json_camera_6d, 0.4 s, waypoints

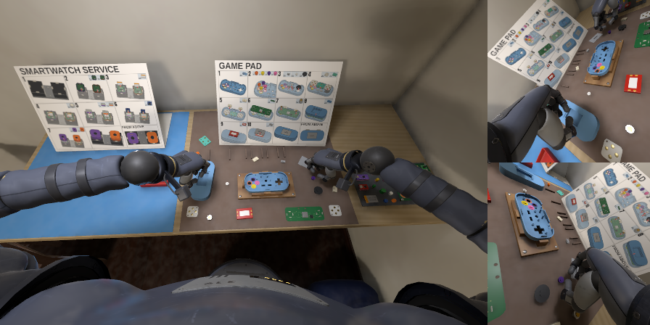R 252 42 709, 0 53 85, -67 -63 39, 3, tips 18 33 106, 18 60 107, 6 43 74, -10 40 66, -21 39 60. L -142 52 632, 0 53 85, -61 67 -42, 2, tips 17 -35 106, 18 -60 108, 6 -44 73, -9 -40 66, -22 -39 59. Base. Head 4 58. Camera 652, 0 -53 -85
{"right": {"position": [0.252, 0.042, 0.709], "rotation": [-0.739, 0.572, -0.357, -0.674, -0.627, 0.391], "gripper": 0.003, "thumb": [0.018, 0.033, 0.106], "index": [0.018, 0.060, 0.107], "middle": [0.006, 0.043, 0.074], "ring": [-0.010, 0.040, 0.066], "little": [-0.021, 0.039, 0.060]}, "left": {"position": [-0.142, 0.052, 0.632], "rotation": [0.793, 0.517, -0.323, -0.610, 0.673, -0.418], "gripper": 0.002, "thumb": [0.017, -0.035, 0.106], "index": [0.018, -0.060, 0.108], "middle": [0.006, -0.044, 0.073], "ring": [-0.009, -0.040, 0.066], "little": [-0.022, -0.039, 0.059]}, "base": [0.000, 0.000, 0.000], "head": [0.070, 1.013]}

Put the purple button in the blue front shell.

{"right": {"position": [0.252, 0.044, 0.711], "rotation": [-0.739, 0.572, -0.356, -0.674, -0.627, 0.391], "gripper": 0.003, "thumb": [0.017, 0.033, 0.106], "index": [0.018, 0.060, 0.108], "middle": [0.006, 0.043, 0.074], "ring": [-0.010, 0.040, 0.065], "little": [-0.021, 0.039, 0.060]}, "left": {"position": [-0.143, 0.052, 0.631], "rotation": [0.790, 0.520, -0.325, -0.613, 0.671, -0.416], "gripper": 0.002, "thumb": [0.017, -0.035, 0.106], "index": [0.018, -0.059, 0.108], "middle": [0.006, -0.044, 0.073], "ring": [-0.009, -0.040, 0.066], "little": [-0.021, -0.039, 0.059]}, "base": [0.000, 0.000, 0.000], "head": [0.070, 1.013]}
